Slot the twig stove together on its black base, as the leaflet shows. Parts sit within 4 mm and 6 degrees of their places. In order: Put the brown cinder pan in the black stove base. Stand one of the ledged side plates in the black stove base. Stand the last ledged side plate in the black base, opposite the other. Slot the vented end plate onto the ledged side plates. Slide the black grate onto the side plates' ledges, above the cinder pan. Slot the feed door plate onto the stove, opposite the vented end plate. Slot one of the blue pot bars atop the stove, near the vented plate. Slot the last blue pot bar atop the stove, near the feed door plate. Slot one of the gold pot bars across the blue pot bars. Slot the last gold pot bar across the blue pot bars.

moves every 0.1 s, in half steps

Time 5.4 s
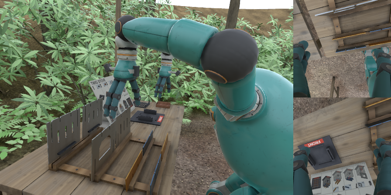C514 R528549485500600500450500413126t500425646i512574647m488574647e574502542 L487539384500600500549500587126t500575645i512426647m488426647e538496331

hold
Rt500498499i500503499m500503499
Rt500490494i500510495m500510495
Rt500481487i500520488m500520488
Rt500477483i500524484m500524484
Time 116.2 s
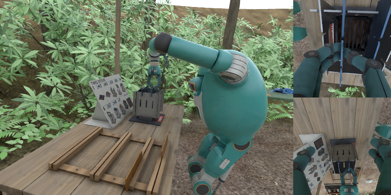C514 R527523606495598480597500475110t500436646i512564647m488563647e599484641 L517554535508600498403508524000t500508644i512494646m488494646e520486462

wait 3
L500502500t500489495i500510496m500510496
Lt500499500i500501500m500501500
Lt500502500i500499500m500499500
L500496500t500503500i500497500m500497500
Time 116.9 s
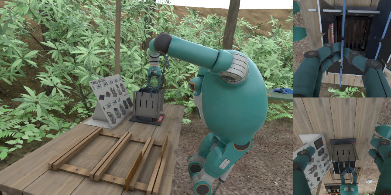C514 R527523606495598480597500475110t500436646i512564647m488563647e599484641 L517555535507600498403508524000t500509645i512493647m488493647e520487462

L498468494t500503499i500496499m500496499
L497440484t500508500i500491500m500490500
L492442455t500510500i500489500m500488500
L487460426t500509501
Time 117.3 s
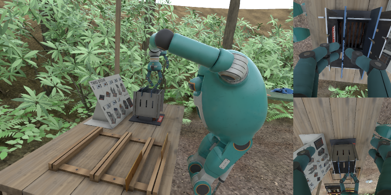C514 R527523606495598480597500475110t500436646i512564647m488563647e599484641 L516545530507600498403507524015t500517645i512485646m488484647e520482457

L482478407
L481492400e506490405
L484506397e510496404
L484512397i500499500
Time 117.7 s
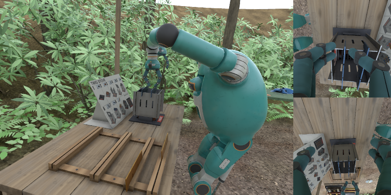C514 R527523606495598480597500475110t500436646i512564647m488563647e599483641 L512543509507600499403507524025t500522645i512480646m488479647e522479436

L484520397
L485522399
L488528399
L488532399
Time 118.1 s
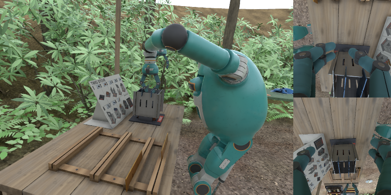C514 R527523606495598480597500475110t500436646i512564647m488563647e599484641 L509548486507600499403507524026t500522645i512479646m488479647e526483416

L488534402
L488534402e540512429
L488536402e544510434
L491536402
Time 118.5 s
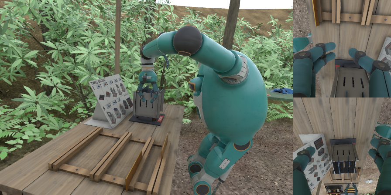C514 R527523606495598480597500475110t500436646i512564647m488563647e599484641 L506556464507600499403507524026t500522645i512479646m488479647e535486399

L492538404
L491542402
L488540402
L489538404
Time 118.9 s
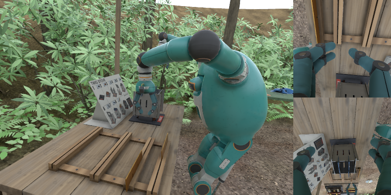C514 R527523606495598480597500475110t500436646i512564647m488563647e599483641 L503564443507600499403507524026t500522645i512479646m488479647e545490387

L491538402
L491540402
L491538402e538502474
L491536402
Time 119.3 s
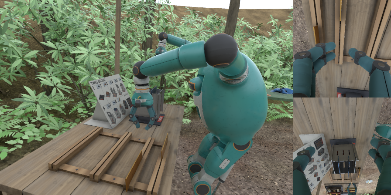C514 R527523606495598480597500475110t500436646i512564647m488563647e599483641 L501573421507600499403507524026t500522645i512479646m488479647e554492380

L488534402
L489538401
L488528402
L490524408
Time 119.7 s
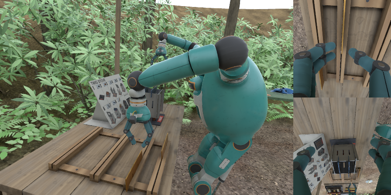C514 R527523606495598480597500475110t500436646i512564647m488563647e599483641 L499580400507600499403507524026t500522645i512479646m488479647e560494377

L492530429
L495534455
L498524481
L499508496
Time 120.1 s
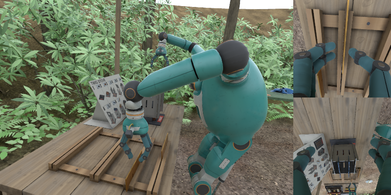C514 R527523606495598480597500475110t500436646i512564647m488563647e599483641 L497586389507600499403507524026t500522645i512479646m488479647e560497376

hold
hold
L496518501t500495500i500504500m500505500
L494536502
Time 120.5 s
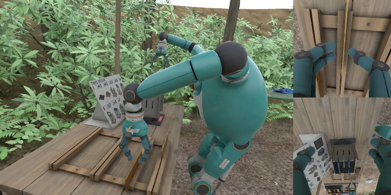C514 R527523606495598480597500475110t500436646i512564647m488563647e599483641 L497589389507600498403507524022t500520645i512481646m488481647e559498376

L497542503t500495500i500504500m500505500e481512508
L500538500t500495500i500504500m500506500
L500522500t500495500i500504500m500505500
Lt500495500i500504500m500506500
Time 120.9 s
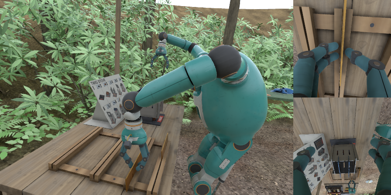C514 R527523606495598480597500475110t500436646i512564647m488563647e599483641 L496595389507600498403507524010t500513645i512485646m488487647e556500378

Lt500495500i500504500m500506500
Lt500495500i500504500m500506500
Lt500495500i500504500m500506500
Lt500497500i500504500m500502499
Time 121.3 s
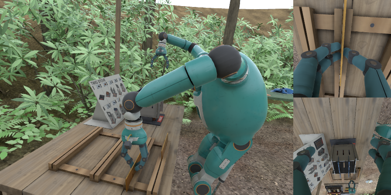C514 R527523606495598480597500475110t500436646i512564647m488563647e599483641 L496595389507600498403507524001t500509646i512490646m488492648e556500378

Lt500501500i500504500m500501499
Li500505500
Lt500497499i500501500m500503499
Lt500487494i500505497m500509496
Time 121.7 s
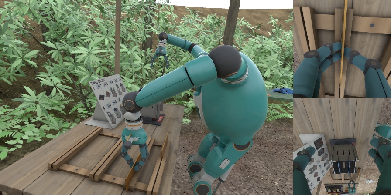C514 R527523606495598480597500475110t500436646i512564647m488563647e599483641 L497595389507600498403507524001t500510646i512492647m488492647e556500378

Lt500479489i500512493m500515493
Lt500475485i500518490m500520490
L498496501
L498482501m500520490
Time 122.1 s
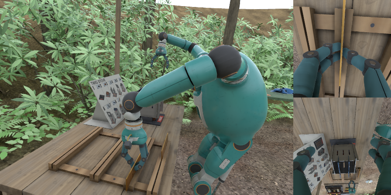C514 R527523606495598480597500475110t500436646i512564647m488563647e599483641 L497595389507600498403507524000t500506645i512492646m488492647e556500378

L500462503t500477487
L499440508500502500500
L500422516500504500500
L503416529500506500500
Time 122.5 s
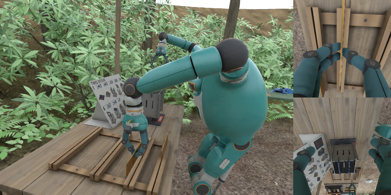C514 R527523606495598480597500475110t500436646i512564647m488563647e599483641 L496581391506600498404507526000t500506645i512492646m488493647e559496376

L504418543500508500500
L505428560500512500500
L506440575500516500500
L506454587500520500500
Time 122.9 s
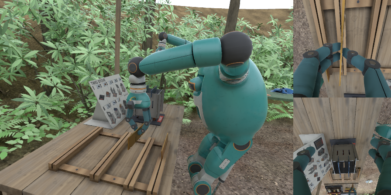C514 R527523606495598480597500475110t500436646i512564647m488563647e599483641 L498568403506600497406506534000t500506645i512492646m488493647e561491377

L508464596502522499500e471490515
L510474602500522497500e464488522
L510480605500522500500e457490530
L511482606500524500500
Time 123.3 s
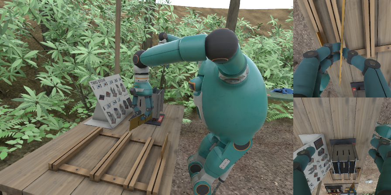C514 R527523606495598480597500475110t500436646i512564647m488563647e599483641 L500561428505600496414507551000t500506645i512492646m488493647e554489381

L509480606502526499500
L509482606502528499500
L509476606500528500500
L510472605500528500500e447486555
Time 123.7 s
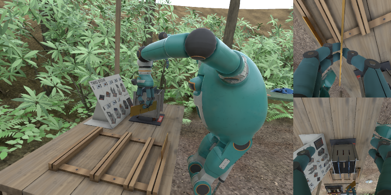C514 R527523606495598480597500475110t500436646i512564647m488563647e599483641 L502557448505600495425507566000t500506645i512492646m488493647e542488391

L509468603500530500500e448484563
L509464603502534499500e450484569
L508460602502534499500
L509462601500534500500
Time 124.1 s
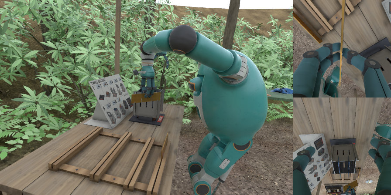C514 R527523606495598480597500475110t500436646i512564647m488563647e599484641 L505549474504600493447507584000t500506645i512492646m488493647e531485406

L510460602500536500500
L510462602500536500500
L509464601500536500500
L510468602500536500500e479482592
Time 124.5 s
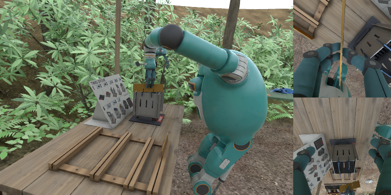C514 R527523606495598480597500475110t500436646i512564647m488563647e599484641 L507541496502600492472508596000t500506645i512492646m488493647e523482425

L510474605502534499500e484484595
L509478606501534502500
L510482605501534502500
L509484603501532502500
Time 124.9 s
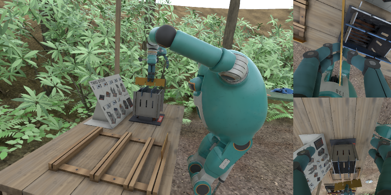C514 R527523606495598480597500475110t500436646i512564647m488563647e599484641 L509536519500600492497508600000t500506645i512492646m488493647e521480447

L508490599500530500500
L508498593500528500500
L509504585501524502500
L507514566501518502500
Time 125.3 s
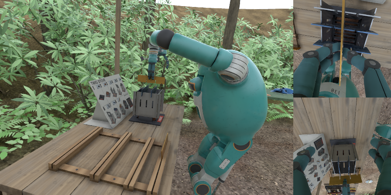C514 R527523606495598480597500475110t500436646i512564647m488563647e599484641 L511536539498600492517508598000t500506645i512492646m488493647e523481468

L505522547500514500500
L501524527502510499500
L500520513
L500510503501500502500
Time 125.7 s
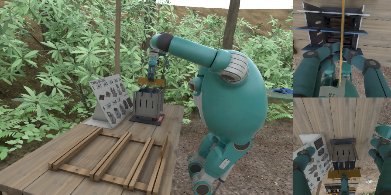C514 R527523606495598480597500475110t500436646i512564647m488563647e599484641 L512541544498600493523508597000t500506645i512492646m488493647e524484475

hold
hold
L500500500
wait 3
L502500499
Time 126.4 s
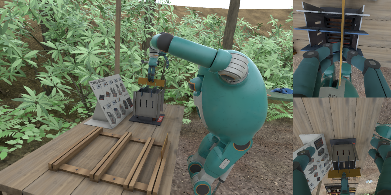C514 R527523606495598480597500475110t500436646i512564647m488563647e599484641 L512541544498600493523508597000t500506645i512492646m488493647e524485475

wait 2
Lt500478487i500519490m500521489
hold
L500500500
L499504498500500497500
L499508498
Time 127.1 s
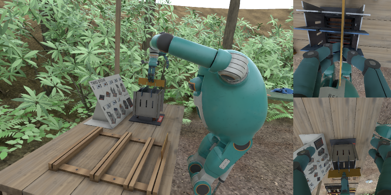C514 R527523606495598480597500475110t500436646i512564647m488563647e599484641 L512542544498600493523508597000t500506645i512492646m488493647e524485474

L500510500499500498500
L500510500
L500510500
L500508500
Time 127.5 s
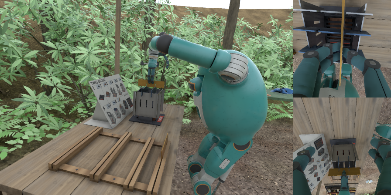C514 R527523606495598480597500475110t500436646i512564647m488563647e599484641 L512544544499600492523508597000t500506645i512492646m488493647e523486475

L500508500
L500510500
L501510502
L503510500
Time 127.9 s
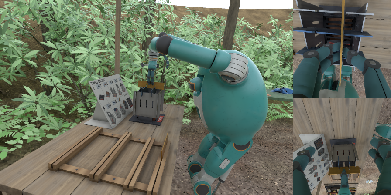C514 R527523606495598480597500475110t500436646i512564647m488563647e599484641 L512547544499600492523508597000t500506645i512492646m488493647e523488475

L502508499
L499508498
L500508500
L501510502
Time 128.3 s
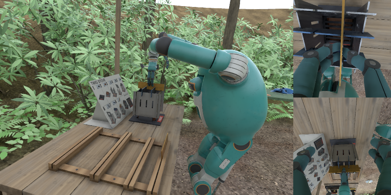C514 R527523606495598480597500475110t500436646i512564647m488563647e599484641 L512549544499600492523508597000t500506645i512492646m488493647e523489474

L500510500
L500508500
L500508500
L502510499
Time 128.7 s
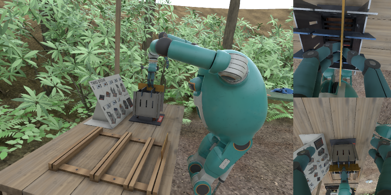C514 R527523606495598480597500475110t500436646i512564647m488563647e599484641 L512551544499600492523508597000t500506645i512492646m488493647e522490475

L502510499
L500508500
L500510500
L500510500
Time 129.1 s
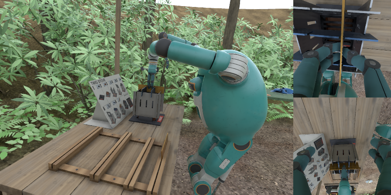C514 R527523606495598480597500475110t500436646i512564647m488563647e599484641 L512553544499600492523508597000t500506645i512492646m488493647e522491474

L500508500
L500506500
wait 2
L500502500t500484491i500514493m500516492
Lt500494498i500505498m500506498
Lt500501500i500499500m500499500
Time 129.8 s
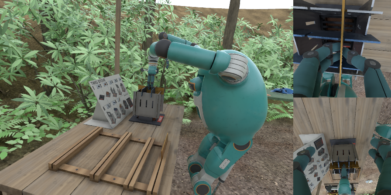C514 R527523606495598480597500475110t500436646i512564647m488563647e599484641 L512555544499600492523508597000t500507645i512492646m488492647e522492474

L499496498t500502500i500498500m500498500
L501470494t500503500i500497500m500497500
L502442486500498500500t500504500i500496500m500496500
L506436459500492500500t500513500i500488501m500489500
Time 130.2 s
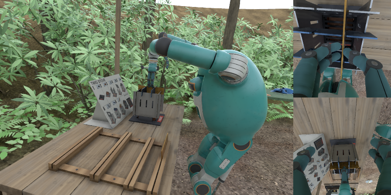C514 R527523606495598480597500475110t500436646i512564647m488563647e599484641 L512548542499600492522508597005t500511645i512489646m488489647e522488473

L510450433500486500500i500491501
L512470413500484500500i500493500e491468412
L515486403499482498500t500503500
L515498401499480498500
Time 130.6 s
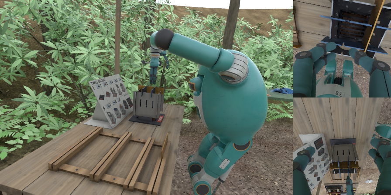C514 R527523606495598480597500475110t500436646i512564647m488563647e599483641 L514541528499600493512507599025t500522645i512480647m488480647e520482455

L516508399499476498500
L515516398499472498500
L515524401499470498500
L515532403500466500500
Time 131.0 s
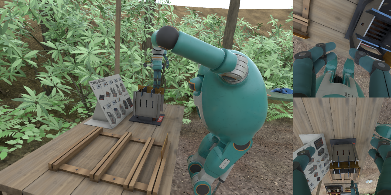C514 R527523606495598480597500475110t500436646i512564647m488563647e599483641 L518544503501600492490508599026t500522646i512479646m488480647e521482432

L514538406500462500500e524508409
L514544409499460498500e528510413
L514550412499458498500
L512554413499456498500
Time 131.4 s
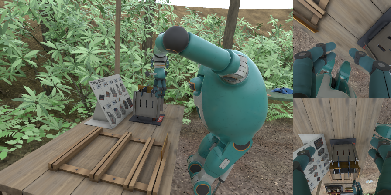C514 R527523606495598480597500475110t500436646i512564647m488563647e599483641 L520552485503600493465507593026t500522646i512479646m488479647e527485413

L512552413500454500500
L514554412498454501500
L514552412498454501500
L514548409500452500500
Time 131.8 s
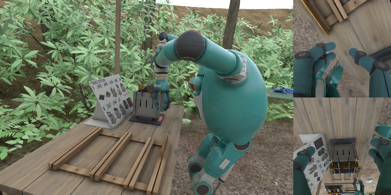C514 R527523606495598480597500475110t500436646i512564647m488563647e599483641 L523566463505600495431507572026t500522646i512479646m488479647e537490395

L514544409500452500500e567508433
L514542409500454500500e570504441
L512540410498454501500e573504444
L513542417498458501500e564504459
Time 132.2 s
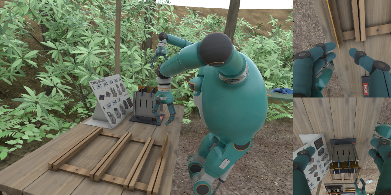C514 R527523606495598480597500475110t500436646i512564647m488563647e599484641 L526575443507600497410507543026t500522646i512479646m488479647e553492381

L512544432499466498500
L506546454500476500500
L506548475500486500500
L502528490
